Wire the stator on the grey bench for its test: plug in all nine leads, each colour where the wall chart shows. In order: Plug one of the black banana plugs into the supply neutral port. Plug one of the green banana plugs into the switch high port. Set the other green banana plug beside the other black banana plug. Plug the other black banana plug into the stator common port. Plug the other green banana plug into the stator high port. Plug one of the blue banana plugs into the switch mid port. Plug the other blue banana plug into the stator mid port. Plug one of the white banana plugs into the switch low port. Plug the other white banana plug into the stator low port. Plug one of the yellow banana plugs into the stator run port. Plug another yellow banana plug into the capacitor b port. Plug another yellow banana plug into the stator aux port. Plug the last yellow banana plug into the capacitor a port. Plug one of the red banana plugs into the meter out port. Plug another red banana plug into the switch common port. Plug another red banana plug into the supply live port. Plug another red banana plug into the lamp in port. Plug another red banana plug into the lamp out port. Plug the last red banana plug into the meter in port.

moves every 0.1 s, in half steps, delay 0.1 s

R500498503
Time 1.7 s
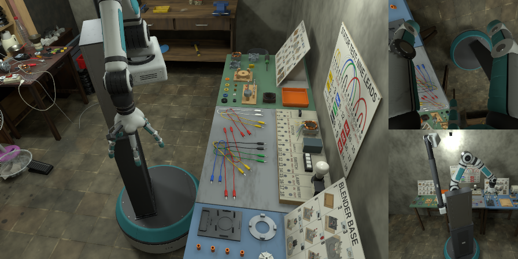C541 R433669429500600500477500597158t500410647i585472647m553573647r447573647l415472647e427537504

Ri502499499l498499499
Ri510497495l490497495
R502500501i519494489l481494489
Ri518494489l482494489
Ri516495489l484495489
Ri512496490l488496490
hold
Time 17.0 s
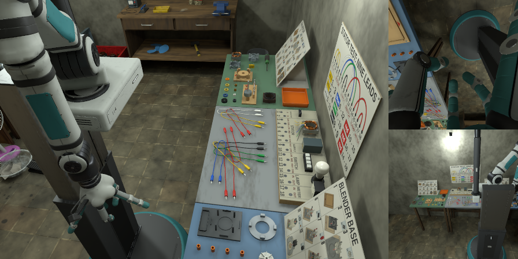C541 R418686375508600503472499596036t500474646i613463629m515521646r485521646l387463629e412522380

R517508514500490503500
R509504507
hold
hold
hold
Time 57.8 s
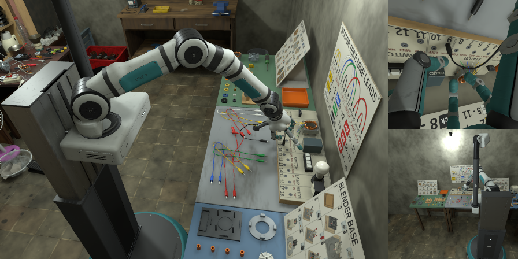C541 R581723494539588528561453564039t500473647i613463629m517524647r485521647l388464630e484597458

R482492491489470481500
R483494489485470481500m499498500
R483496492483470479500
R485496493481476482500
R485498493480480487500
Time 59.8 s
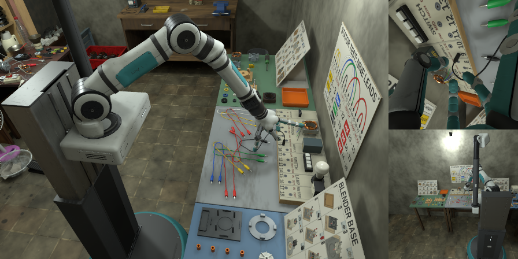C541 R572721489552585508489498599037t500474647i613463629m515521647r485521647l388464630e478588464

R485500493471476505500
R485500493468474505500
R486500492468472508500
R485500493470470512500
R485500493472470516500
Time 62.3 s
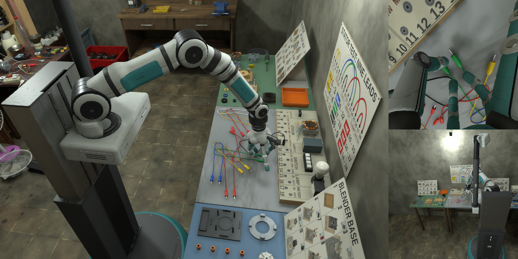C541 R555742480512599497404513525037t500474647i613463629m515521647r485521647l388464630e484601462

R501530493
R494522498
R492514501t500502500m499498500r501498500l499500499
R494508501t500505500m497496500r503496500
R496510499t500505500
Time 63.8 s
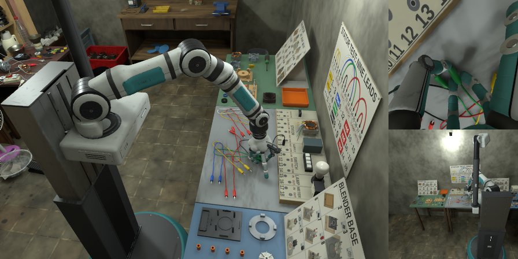C541 R556750478513599496405514527023t500481646i606466635m512516645r488516645l397466638e486608462

R494502498490500477500i497501502
R496502499492500478500
R496502499495500484500
R497502498498500486500
R494502498500500487500
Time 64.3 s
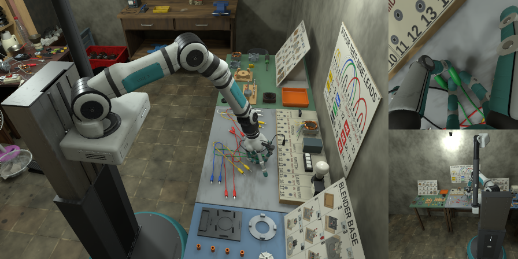C541 R555749478530595490409532526020t500481646i601467639m511514645r489514645l395466636e484604466

R494502498497500488500
R496500499494502485500
R496500499494502485500
R497500500497500488500
hold
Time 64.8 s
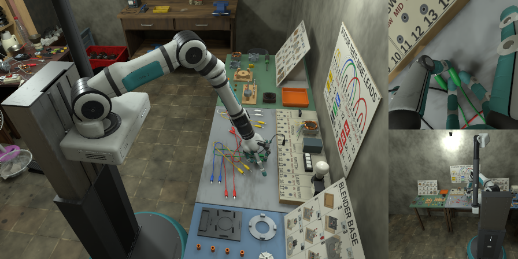C541 R555749478541590487413543525019t500481646i601467638m511514644r489513645l395466636e483603468

hold
hold
R496500499496500492500
R496500499492500484500t500499500i504499497m500502501r500503501l496499497
R493500499493500479500t500498501i509497493m502504502r499504502l494498494
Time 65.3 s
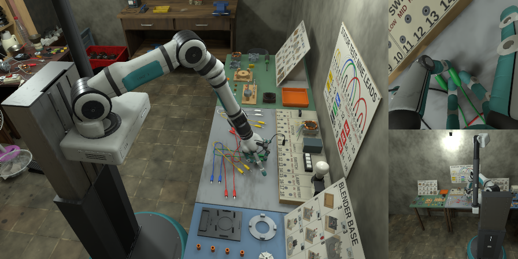C541 R555749478545588486415548524019t500481646i601467638m511514645r489513645l395466636e483603469

R493500499497500478500t500497501i511497492r498505502l493498494
R493500499496498472500i508497493m502505502r498506502
R490502500493498467500m502505502r497506502
R490502500490500464500i502499498m503506503r497506503
R492502501490500464500r497507503
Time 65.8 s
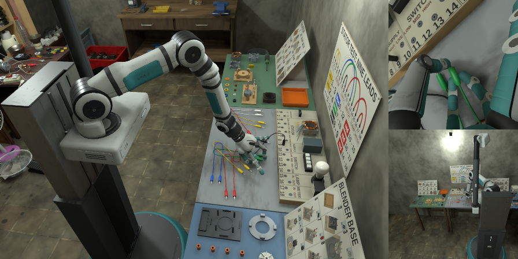C541 R554748478564574481429567521023t500478647i611464630m511514645r489514645l387463629e481606474

R494504501494500478500m503507503r497508503
Rm503508503
R498506499500500497500r496509503
Rm502509503
Rm502509503r495510504
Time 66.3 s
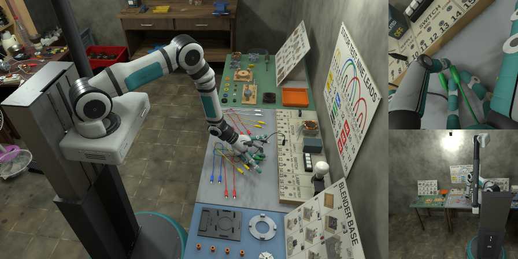C541 R553747479575562478440578517024t500478647i613463629m513515646r489515645l387463629e480610478

Rm502510503
Rt500502500m500505502r498505503
Rt500506500m497499501r501499501
Rm497498501r502497501
R500508497t500505499m496498500
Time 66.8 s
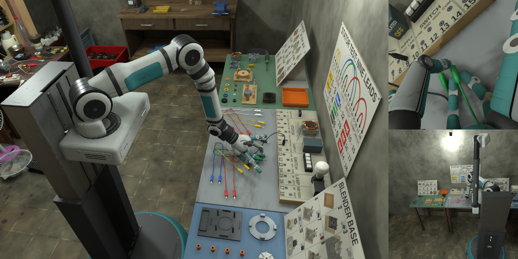C541 R553747479575562478440578517022t500480647i613463629m513514646r489515646l387463629e480611478

Rt500504497i499501501m496499498r503499498
Rt500509494i494502505m494496495r505496495l503501503
Rt500500501i500501500m497502501r502502501l500500499
R500500497t500501500i501500500m497501500r503500500l501500500
Rt500508496i498501502m493496497r507495497l502500501
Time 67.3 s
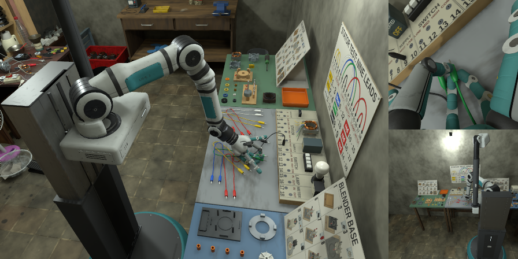C541 R553748479575562478440578517011t500487645i610465632m510509644r490509644l389464631e480611479

Rt500516489i494501505m489490491r511489491l503501503
Rt500513492m490492493r510491493l504502504
Rt500509495i494502505m492494495r508493495l504502504
R500496497t500510494i494502505m491492494r509492493
R504482495t500518488i494502504m487487489r513486488l503501502
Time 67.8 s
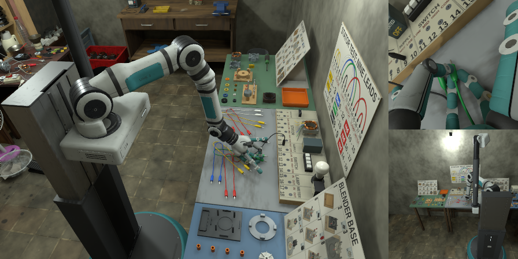C541 R553748478575562478440578517008t500489644i606466635m510508645r491508645l396466637e480611478

R506468495501500498500t500519486i494502504m486485487r514485486l503501502
R505466494513508500500t500519486i494502504l504501503
R504470495526516500500i493502504l505501503
R505472494537524501500l503501502
R505470494546530503500l501500500
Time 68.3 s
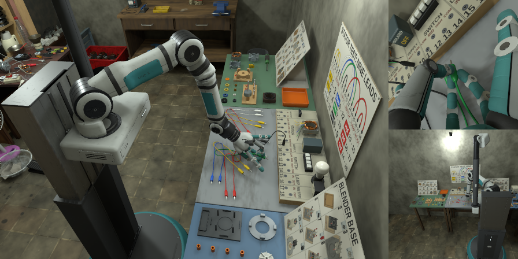C541 R555742478574564480442577528007t500490643i597469641m510508645r491508645l401468641e480605476

R508466493550534504500i496501502l501500501
R508466493552536505500
R506464495552538505500i497501502r514485487l503501501
R505466494552540508500i497501501l499499499
R506466492548542510500
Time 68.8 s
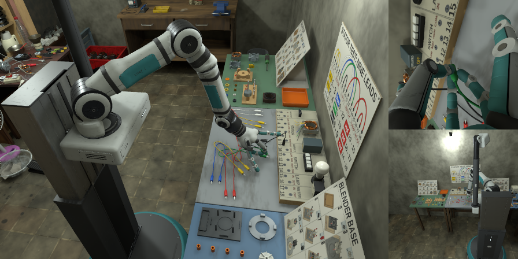C541 R557734477567573489458550575007t500490643i591470644m510508645r491508645l404469643e479593469

R509466492545542510500i499500500l501500500
R512466491544542512500
R513468490546544513500
R515472487546544513500l503501502
R518474486545544514500i500501500l504501502
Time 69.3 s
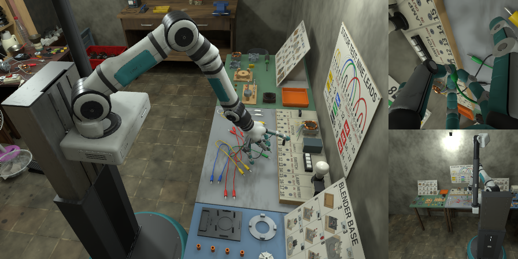C541 R560726475557582499492507599007t500490643i589471645m510508645r491508645l406469643e477584461

R522480484543546516500
R525484484542544515500l501501500
R518490486533534513500l501501500
R511494489523524510500
R509496492517518508500
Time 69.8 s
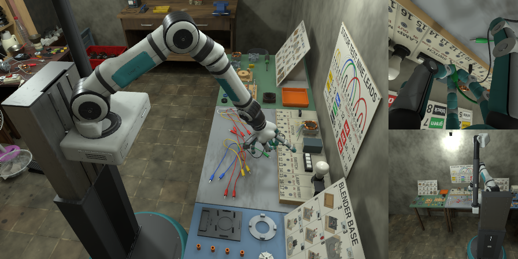C541 R566721472547588511533471590007t500490643i589472645m510508645r491508645l410471645e479583453

R509498492514518508500
R509498492515520509500
R514500488523528513500
R519502485528536516500
R518502486525534517500
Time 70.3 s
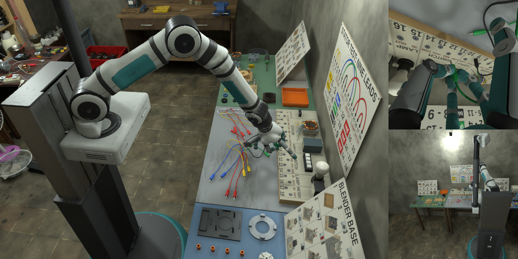C541 R569722470542589517553461575007t500490643i589472645m510508645r491508645l410471645e480585450

R514506488520528513500
R519520485514516508500
R530536481508506503500
R528544481502502501500
R515542487
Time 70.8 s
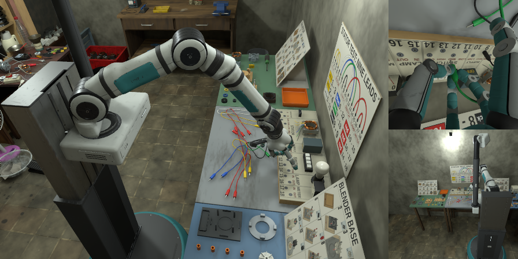C541 R576727466536590523572457555007t500490643i589472645m510508645r491508645l410471645e485594445

R505524494
R500506497
hold
hold
hold
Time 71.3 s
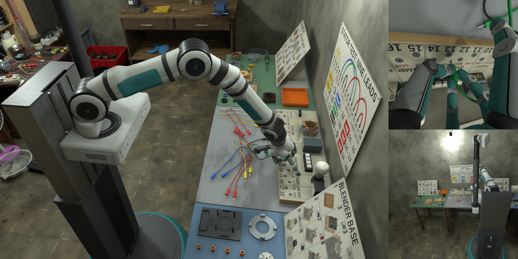C541 R578733465536590523572457555007t500490643i589472645m510508645r491508645l410471645e487600445

hold
hold
hold
hold
hold
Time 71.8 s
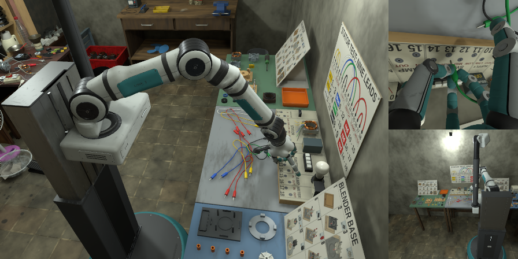C541 R578733465536590523572457555007t500490643i589472645m510508645r491508645l410471645e487600445

hold
hold
hold
hold
hold
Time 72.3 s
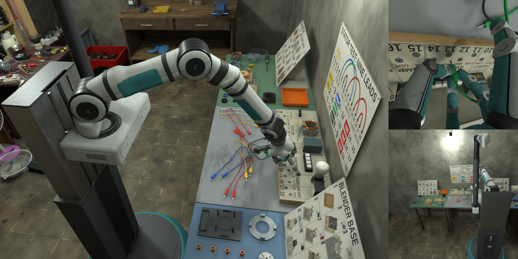C541 R578733465536590523572457555007t500490643i589472645m510508645r491508645l410471645e487600445

R500504500498500506500
R500512500496500512500t500522483m484482484r516482483l501500500
R501512498495500509500t500523482m483482483r517481483
R498510499
R498506499
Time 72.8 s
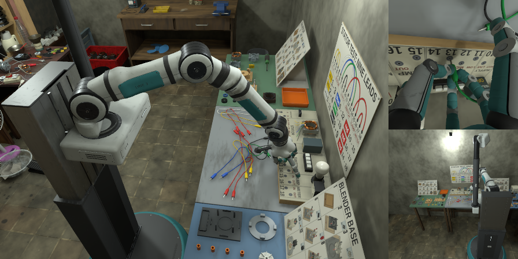C541 R578736465531593520574463556007t500491643i589472645m510508645r491508645l411471645e488603445

R497506498r517481482
R497508498
R497510498
hold
hold
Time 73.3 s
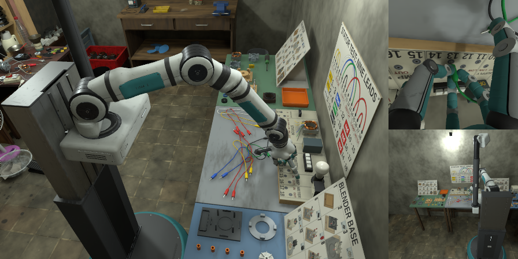C541 R578738465531593520574463556007t500491643i589472645m510508645r491508645l411471645e489605445

R497502500
hold
hold
R497506498
R497510498
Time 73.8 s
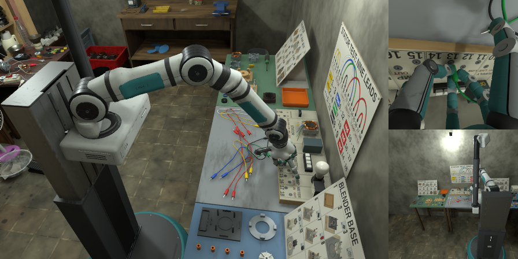C541 R578738465531593520574463556007t500491643i589472645m510508645r491508645l411471645e489606445

R496514499
R494512498
R492516497
R490518497
R494520498
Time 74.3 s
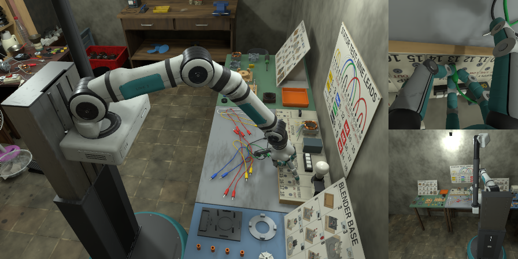C541 R578740464531593520574463556007t500491642i589472645m510508645r491508645l411471645e489607445

R498520496
R495518494
R491518493
R491520495
R494522498
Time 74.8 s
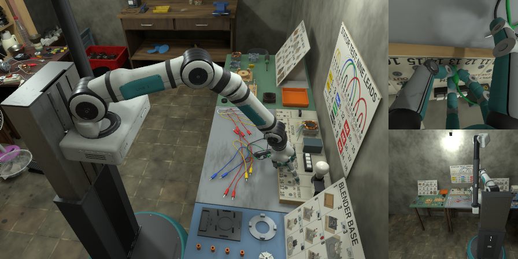C541 R578741464532593520574463556006t500493641i589472645m510509645r490509645l410472644e490608445

R494522498502500504500
hold
hold
R496510499t500516488i502499499m484483485r516483484l500498500
R498498499t500504497i511496494m491493493r509493493l491495496
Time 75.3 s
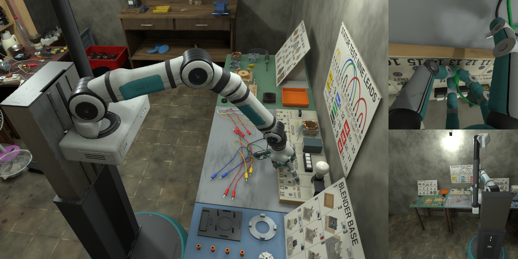C541 R578742464532593519574463556006t500494641i589472645m510509645r490509645l410473644e490609446

R498498499t500489504i518494489m500505500r500505500l482492489
R498498499t500484505i517494489m503509501r497509501l479492485
R497494498t500483506i512496491m503510502r496511502l488496491
R497490498t500490504i511496491m502509502r497509502l492497493
R496484499i509497492m502507502r498503501
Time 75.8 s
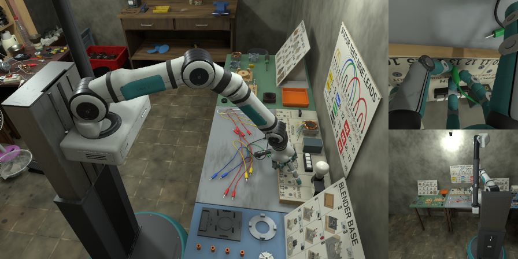C541 R578741464530593520575464556022t500482645i607466635m512515646r488516646l391465632e489608445

R497476500t500495502i508497493m502506501
R500462500t500498500
R500448500t500501500r501499500
R498434503t500502499i500500499m501503501
R494430508501502498500i499500501
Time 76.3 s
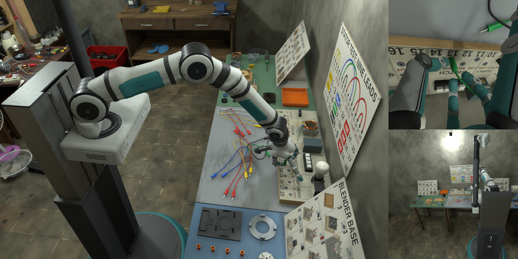C541 R578734464530593520575464556032t500475647i615463627m514520646r486519647l388463629e488602445

R491448511509504495500m500501501
R490474513519508492500m499499500
R489486511520510490500i500501500m499498500
R488486516517512488500i499500500m499497499
R488484519513514487500
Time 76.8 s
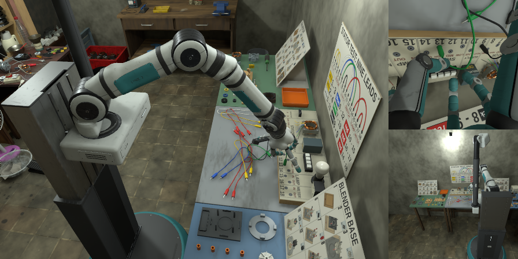C541 R576723468537589528575454547031t500477646i613463629m514521647r487518647l388463629e484592444

R486488522501512488500
R484494528483508486500
R481500534470506487500i501500500
R484498531470506489500i500501501
R487498520476504494500i500500501
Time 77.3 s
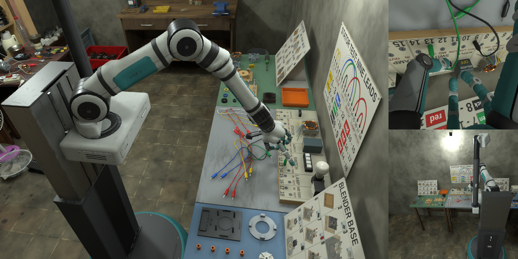C541 R574721475549585518573448544030t500477646i613463629m514519647r487518647l388463629e481587452

R487500513483502499500
R490502510486502502500
R491500511486502505500
R490500513486502505500i501500499
R489500514486502502500
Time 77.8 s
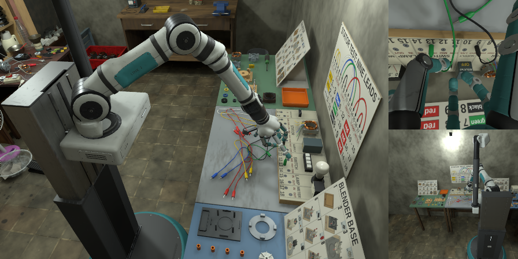C541 R572721479551586502574455551030t500477646i612463630m514519647r487518647l388463629e479587460

R490500513487502500500
R493498512486504502500
R492500517484510511500
R488504526482514519500
R486506527484514523500
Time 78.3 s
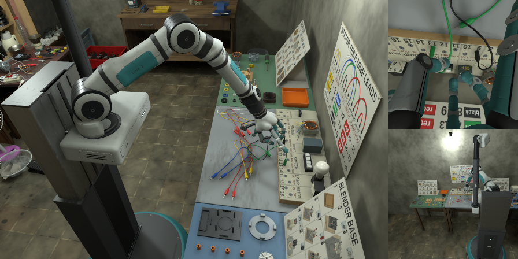C541 R570722483546588488578466553030t500477646i611464631m513519647r487518647l388463629e478589466

R488504526492512529500
R488504526502512537500
R486510527513516538500
R484520531532522537500
R484528533543524533500
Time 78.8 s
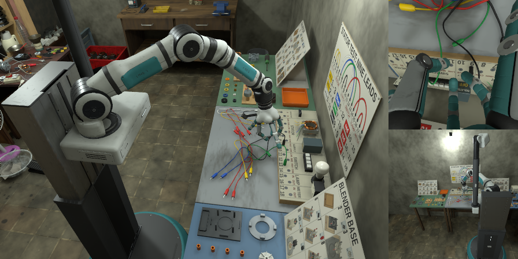C541 R566724491517597481590493543030t500477646i611464631m514519647r487518647l388463629e481600471

R486530527529516518500
R487530523511506506500
R490518513
hold
R498496496501500498500
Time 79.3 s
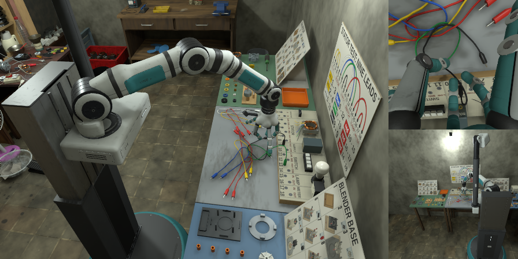C541 R562732499500600500595500531030t500477646i611464631m514519647r487518647l388463629e484610469

hold
hold
R487496507500494500500
R478494516500490500500
R475502516500492500500
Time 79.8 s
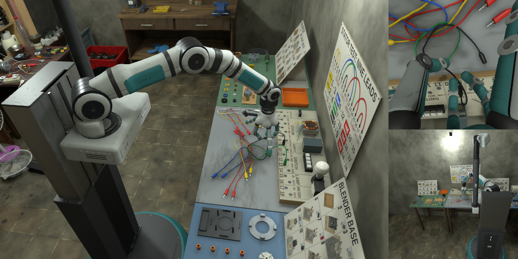C541 R561732499500600500594500533030t500477646i611464631m514519647r487518647l388463629e484608469

R481518511
R488546503
R494562501
R498562499
R502550494
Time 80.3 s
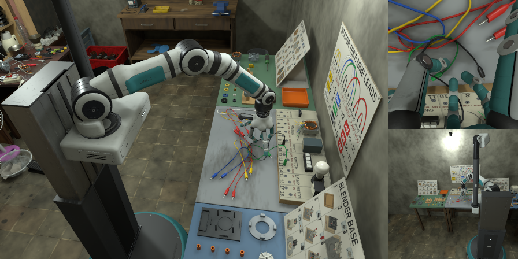C541 R557741502500600500593500536030t500477646i611464631m514519647r487518647l388463629e484614471

R517532485
R528518476
R526508470
R516502467
R510498467
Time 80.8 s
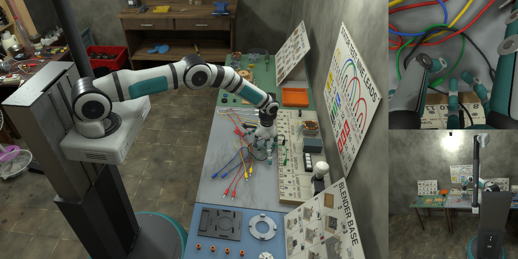C541 R563750498500600500593500536029t500477646i611464631m514519647r488518647l388463629e486625469

R509498469r499501500
R508500473
R507500478r497501500
R506500482r494503502
R505500486t500501500m499499500r495502503
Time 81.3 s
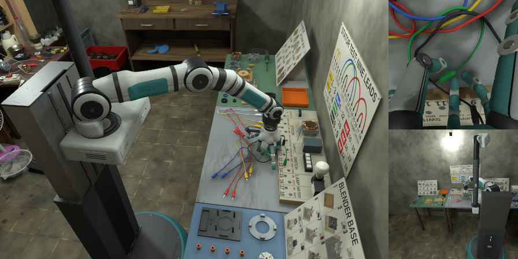C541 R565750491500600500593500537025t500477646i611464631m514518646r493514644l388463629e487626465

Rt500504500m497496500r497500503
hold
Rt500505500m497496500r497500503
Rt500504500m497496500r497499503
R498500496t500504500m497496500r498499503
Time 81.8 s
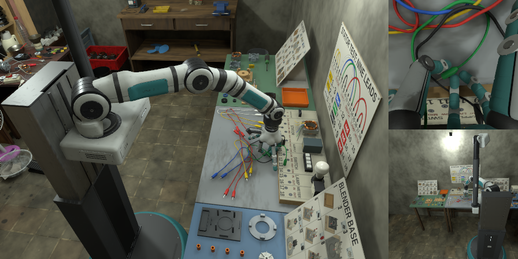C541 R566750490501600500593500537016t500481646i611464631m511515646r496510644l388463629e488626465

Rt500504500m497496500r499498502
Rt500499500m497496500r497502501
Rt500499500m496496500
Rm496496500
Rm496495500
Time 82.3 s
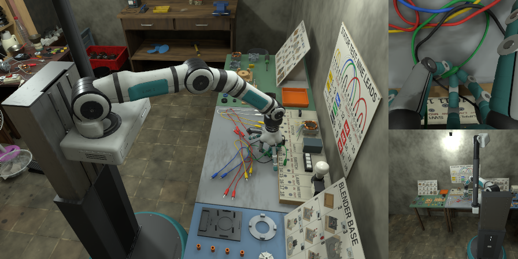C541 R566750489500600500593500536011t500483647i611464631m508510647r494509646l388463629e488626464

Rm495494501
Rt500502499m496496500r500501501
Rt500506498i501500499m496496496r502498499l502501502
Rt500510496i497501502m495494493r504496497l506502505
Rt500510495i494502505m494493492r505495496
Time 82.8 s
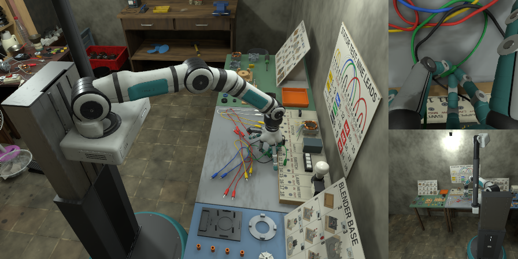C541 R567749489501600500593499536009t500483647i611464631m506507649r493509646l388463629e488626464

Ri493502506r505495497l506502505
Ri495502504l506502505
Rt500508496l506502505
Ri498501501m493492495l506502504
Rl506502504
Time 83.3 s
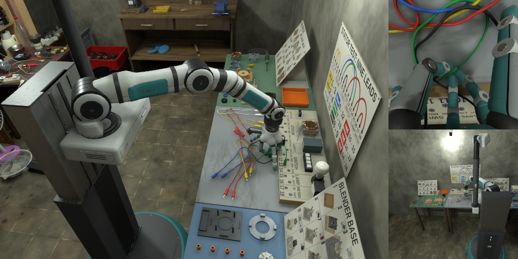C541 R566750489500600500593500536007t500486646i601467639m506508647r494508645l397466637e488626464

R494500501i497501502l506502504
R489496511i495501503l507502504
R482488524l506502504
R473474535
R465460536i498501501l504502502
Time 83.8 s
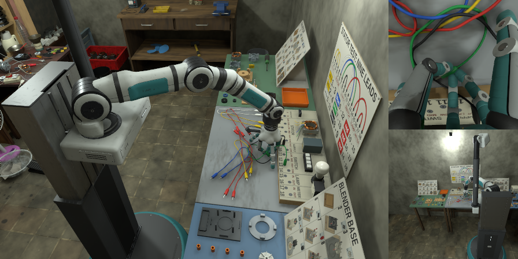C541 R565749492500600500593500536007t500486646i596469642m506508648r493508646l406469643e487624466

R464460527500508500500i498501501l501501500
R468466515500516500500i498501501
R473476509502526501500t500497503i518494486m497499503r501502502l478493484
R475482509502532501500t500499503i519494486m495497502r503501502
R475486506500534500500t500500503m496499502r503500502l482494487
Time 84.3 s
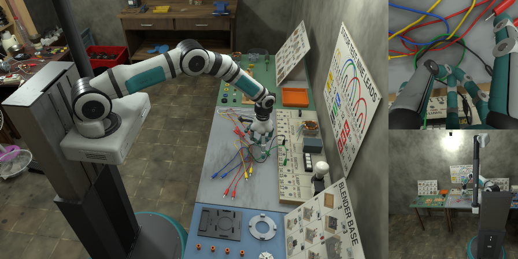C541 R556740499500600500597500525000t500491644i596469642m506504647r493505645l405469642e484611470

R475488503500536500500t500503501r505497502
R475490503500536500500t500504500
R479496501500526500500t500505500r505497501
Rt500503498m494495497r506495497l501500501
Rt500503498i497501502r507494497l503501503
